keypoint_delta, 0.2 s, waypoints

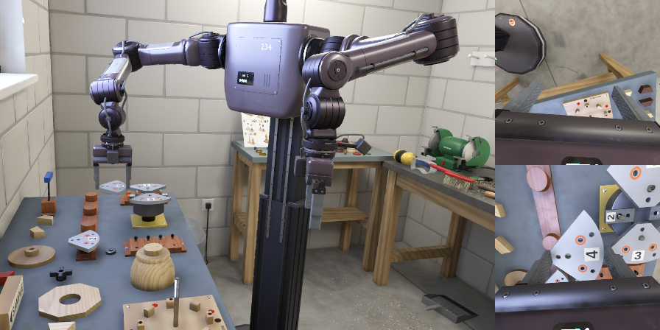R -387 406 1251, -1 100 0, 95 1 31, 78. L 154 299 823, 0 100 -1, -6 -1 -100, 110. Base. Camera 552, 2 25 97, 100 -7 0

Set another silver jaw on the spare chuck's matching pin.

R540491526512500503493499497 L500500500 B500500500
